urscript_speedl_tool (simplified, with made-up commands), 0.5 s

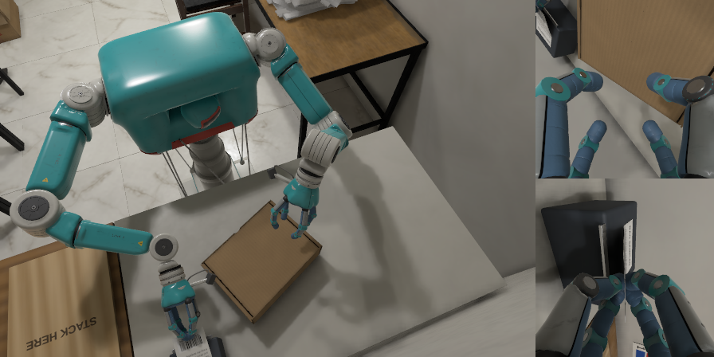R -216 843 44, 31 33 -89, -59 -66 -45, 0, tips 0 -5 122, 6 0 122, 0 6 122, -5 0 123. L 29 752 283, -32 79 -53, -32 44 84, 56, tips 0 35 123, 34 0 123, 0 -35 123, -35 0 123. Base. Camera 944, -3 88 48, 100 3 0

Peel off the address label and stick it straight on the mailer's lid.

right: speedl(in_tool([0.111, 0.043, -0.101, 0.11, 0.11, -0.05]), a=5)
right: rq_move(255)
right: set_thumb([0.000, -0.013, 0.015])
right: set_index([0.017, 0.000, 0.029])
right: set_middle([0.000, 0.017, 0.031])
right: set_ring([-0.016, 0.000, 0.028])
left: speedl(in_tool([0.000, 0.000, 0.000, 0.00, 0.00, 0.00]), a=5)
left: rq_move(142)
left: set_thumb([0.000, 0.000, 0.000])
left: set_index([0.000, 0.000, 0.000])
left: set_middle([0.000, 0.000, 0.000])
left: set_ring([0.000, 0.000, 0.000])
set_base([0.000, 0.000, 0.000])
